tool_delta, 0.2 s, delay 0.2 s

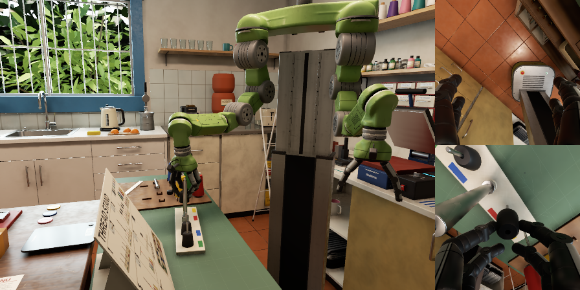R -112 369 1031, 6 99 12, -90 1 43, 27, tips 18 -21 147, 18 22 147, -18 14 145, -18 -12 144. L 433 277 795, 0 100 0, -88 0 48, 126, tips 18 74 147, 18 -74 147, -18 -74 147, -18 74 147. Base. Camera 484, 0 18 98, 100 -1 0

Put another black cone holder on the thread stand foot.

R507499553500500500484t500512496i500483495m500493498r500507498 B500500500
